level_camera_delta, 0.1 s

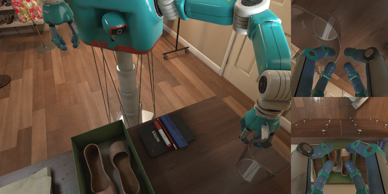R -261 280 538, 0 100 0, 93 0 -36, 32, tips 0 -23 123, 22 0 123, 0 22 123, -22 0 123. L 310 487 298, 8 100 -2, -92 7 -38, 23, tips 0 19 123, 18 0 123, 0 -18 123, -19 0 123. Camera 663, -2 71 71, 100 3 0

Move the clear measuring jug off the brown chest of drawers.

R500500501500500500501t500500500i501500499m500501499r499500499 L500521493499500500502t500500500i501500500m500499500r499500500
